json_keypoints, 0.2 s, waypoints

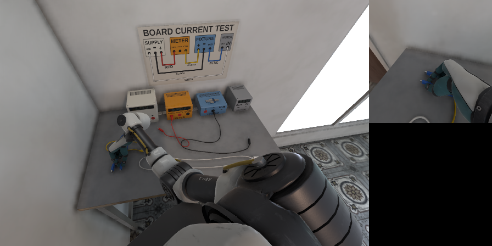R 490 -44 25, -39 29 -88, 60 80 0, 0, tips 15 39 124, 16 56 125, 7 44 68, -10 40 60, -21 39 54. Base. Head -40 49. Camera 53 -53 685, 50 -42 -75, -64 -77 0
{"arm": {"points": [536.4, -78.5, 130.4, 484.1, -52.2, 25.2, 496.1, -36.2, 25.1], "thumb": [15.1, 39.1, 124.1], "index": [15.9, 56.3, 125.4], "middle": [6.6, 44.0, 67.9], "ring": [-9.6, 40.0, 59.8], "little": [-20.8, 38.9, 54.2]}, "base": [0.0, 0.0, 0.000], "head": [-0.699, 0.848]}

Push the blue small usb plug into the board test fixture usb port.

{"arm": {"points": [532.1, -88.6, 159.8, 479.4, -63.2, 54.6, 491.1, -47.0, 54.5], "thumb": [17.2, 56.5, 117.1], "index": [19.0, 39.0, 118.0], "middle": [6.6, 43.9, 64.9], "ring": [-9.5, 41.0, 56.8], "little": [-20.8, 39.9, 52.2]}, "base": [-0.1, 0.0, 0.001]}
